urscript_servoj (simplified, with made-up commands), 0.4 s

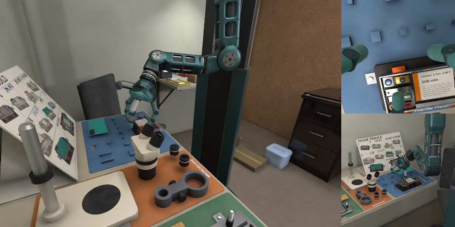R joints 58 -15 109 46 -72 93, 307 -199 877, 21 -19 -96, -93 -33 -14, 84, tips 0 -50 152, 43 25 153, -43 25 153. Torso joints 807. Base. Camera 769 213 1160, -80 -46 -38, -50 86 2
servoj([1.0102, -0.2587, 1.9062, 0.7965, -1.2634, 1.6170])
rq_move(111)
set_thumb([0.000, -0.050, 0.152])
set_index([0.043, 0.025, 0.153])
set_middle([-0.043, 0.025, 0.153])
set_torso([0.807])
set_base([0.000, 0.000, 0.0000])

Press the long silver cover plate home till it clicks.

servoj([1.0118, -0.2603, 1.8830, 0.8024, -1.2472, 1.5975])
rq_move(110)
